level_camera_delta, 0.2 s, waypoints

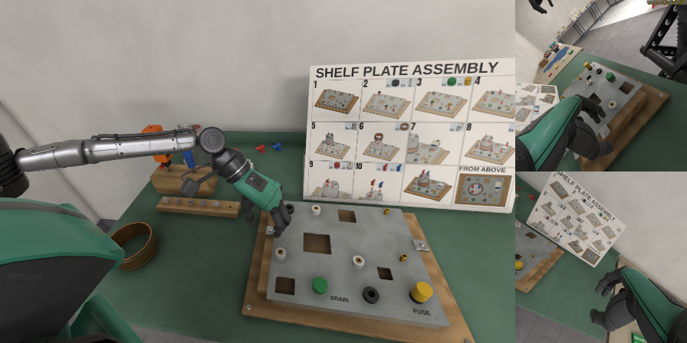R 483 160 30, 0 100 0, 25 0 97, 31, tips 15 24 124, 24 70 126, 6 70 125, -10 40 66, -22 39 59. L -17 408 299, 0 100 0, -91 0 42, 43, tips 15 -18 126, 24 -78 126, 6 -73 126, -10 -40 68, -21 -39 60. Base. Head 34 33. Camera 491, -5 64 77, 100 8 0

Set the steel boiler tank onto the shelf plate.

R500500500t500500500i500501500m500500500r500500500l500500500 L500500500500500500553t499548486i498453484m499453488r496448544l496471540 B500500500
